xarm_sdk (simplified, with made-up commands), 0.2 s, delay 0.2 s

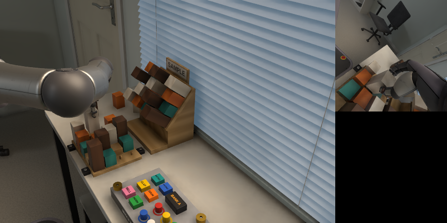R 340 -77 860, 0 0 -100, 4 100 0, 31, tips 12 16 104, 20 60 105, 5 60 105, -8 36 47. Base. Camera 49 -951 1390, 48 71 -51, 83 -56 0
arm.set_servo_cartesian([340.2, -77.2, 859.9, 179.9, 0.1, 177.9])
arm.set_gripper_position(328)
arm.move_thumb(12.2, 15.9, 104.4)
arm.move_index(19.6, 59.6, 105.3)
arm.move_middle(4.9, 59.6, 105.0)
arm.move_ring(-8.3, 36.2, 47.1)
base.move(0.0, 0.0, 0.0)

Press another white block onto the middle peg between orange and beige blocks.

arm.set_servo_cartesian([340.7, -77.0, 820.5, 179.8, 0.2, 177.9])
arm.set_gripper_position(173)
arm.move_thumb(12.9, 32.1, 101.3)
arm.move_index(18.8, 51.8, 103.6)
arm.move_middle(4.6, 50.8, 102.1)
arm.move_ring(-8.3, 35.8, 47.1)
